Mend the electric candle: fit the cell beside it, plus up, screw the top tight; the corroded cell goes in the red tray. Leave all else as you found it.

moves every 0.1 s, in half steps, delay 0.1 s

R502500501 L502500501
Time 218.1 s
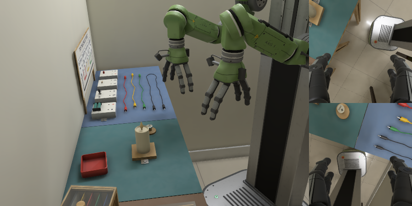C526 R517607511499600498456501590126t518426647i518574647m482574647r482426647e578568554 L550599443497600504583500556126t518574647i518426647m482426647r482574647e619565463

B501503498
B503511493
B507521486
B511532479
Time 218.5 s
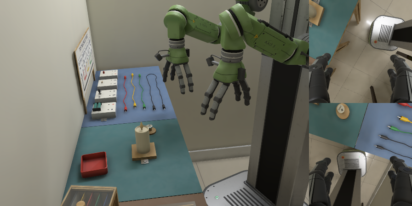C526 R517607510499600498458502591126t518426647i518574647m482574647r482426647e579568550 L549599441497600503584501554126t518574647i518426647m482426647r482574647e619566459

B515542473
L501502490 B517550468
B519555464
B521559461
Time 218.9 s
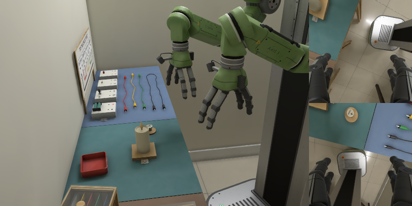C526 R520607496499600498466501594126t518426647i518574647m482574647r482426647e585568532 L545599424497600504589500546126t518574647i518426647m482426647r482574647e616566437

B522561459
B523562459
B522560460
B520557462
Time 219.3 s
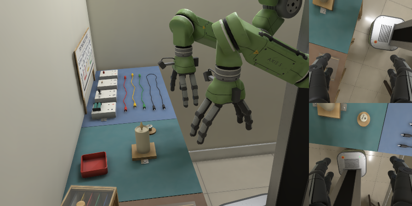C526 R521607480499600498478501598126t518426647i518574647m482574647r482426647e589568508 L537599406498600505594500535126t518574647i518426647m482426647r482574647e609565410

B518551466
B516544471
B512536476
B508526482
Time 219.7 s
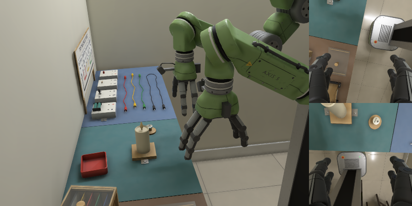C526 R520607467499600499487501599126t518426647i518574647m482574647r482426647e591568489 L529599392498600505596500527126t518574647i518426647m482426647r482574647e602565390

B505516490
hold
hold
hold
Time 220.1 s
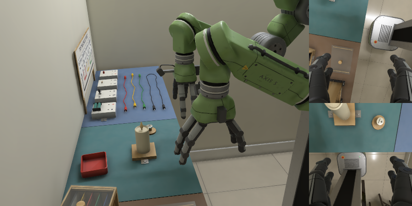C526 R520607465499600499489501599126t518426647i518574647m482574647r482426647e591568486 L528599390499600505597500525126t518574647i518426647m482426647r482574647e600565386

hold
hold
R500498496
hold
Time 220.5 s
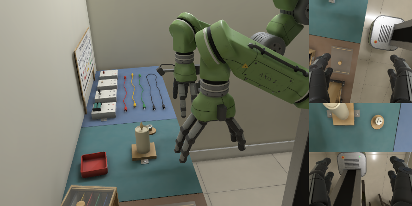C526 R520607466499600498489501599126t518426647i518574647m482574647r482426647e591568486 L528599390498600505597500525126t518574647i518426647m482426647r482574647e600565386

hold
hold
R500498502498510504500t500501500i500499500m500499500r500501500 L500498504500504502500t500499500i500501500m500501500r500499500
R498498498496524510500t500507500i500494500m500494500r500506500 L496500504500508502500t500493500i500507500m500507500r500493500
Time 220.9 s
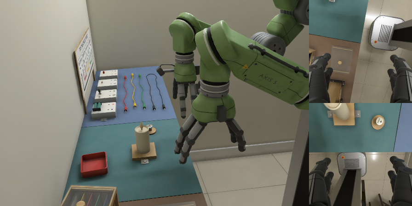C526 R519607466498600498491502600126t518426647i518573647m482573647r482427647e591568486 L528599390498600505597501524126t518574647i518426647m482426647r482574647e600566386

R496498496493544516500t500512500i500488500m500488500r500512500 L492500504498516504500t500488500i500512500m500512500r500488500
R494498494487564521500t500511500i500489500m500489500r500511500 L488500505498524506500t500489500i500511500m500511500r500489500
R490498492479584523500t500508499i500490499m500490499r500510499 L482498509498530508500t500491500i500511500m500511500r500489500
R486496489471598523500t500506500i500489500m500489500r500511500 L477498513496536510500t500494500i500511500m500511500r500489500
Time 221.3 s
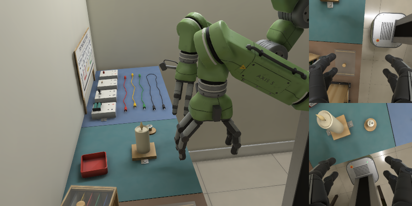C526 R517606464479597493542516589101t518441647i518558647m482558647r482442647e596578487 L524599392494600504600506505101t518559647i518442647m482442647r482558647e599567386

R481496487465606520500t500505500i500489500m500489500r500511500 L473500515497538512500t500496500i500511500m500511500r500489500
R479496485459606516500t500506500i500488500m500488500r500512500 L471502515495538512500t500495500i500511500m500511500r500489500
R475496483456604508500t500507500i500489500m500489500r500511500 L469504515494540510500t500493500i500511500m500511500r500489500
R473496483454604500500t500508500i500496500m500496500r500504500 L471508515494540510500t500492500i500511500m500511500r500489500
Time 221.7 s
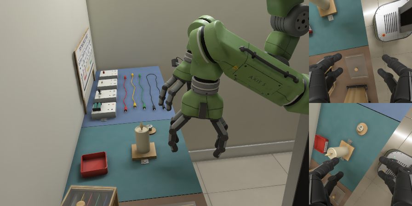C526 R512605461463592488584539537082t518448647i518546647m482546647r482454647e598588488 L518600395488599503597512479083t518553647i518454647m482454647r482546647e595570387

R471496481454602492500t500508500i500495500m500495500r500505500 L473512513495538512500t500491500i500511500m500511500r500489500
R471496481453600488500t500509500 L473514513493538512500t500491500i500512500m500512500r500488500
R471498481455600484500t500501500i500493499m500493499r500507499 L474516511492538510500t500491500i500512500m500512500r500488500
R471498483455600484500t500514498i500474495m500474495r500526495 L476520511492538510500t500492500i500505500m500505500r500495500e500508502
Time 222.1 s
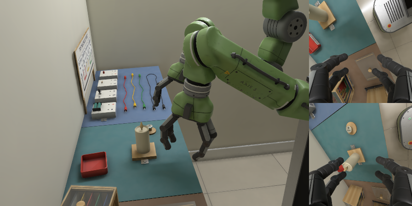C526 R505605457460591486585531457068t518457647i518540647m482540647r482460647e590591486 L512603397481598502586517452058t518541647i518468647m482468647r482532647e593573387

R473498481455600484500t500503500i500500501m500500501r500500501e463506488 L480524511490538510500t500489500i500505500m500505500r500495500
R473498481455600484500i500507501m500507501r500493501e465504487 L482526511490538510500t500488500e506502500
R473498481455600484500e480500493 L486524509490538510500t500492498i500516496m500516496r500484496e508518500
R471500483455600484500 L490524506488538511500t500498500i500502500m500502500r500498500
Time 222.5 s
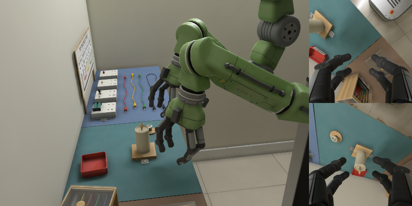C526 R499605453460591486533500406062t518460647i518539647m482539647r482461647e583592483 L507608400475597502567518428037t518528647i518475646m482475646r482525646e594575387

R471500483455600482500 L492520506489538513500t500499500
R471502483457602482500 L494520504488536511500
R473502483461602480500 L496516504486536511500i500497500m500497500r500503500
R475502483463602476500 L498512504486536511500
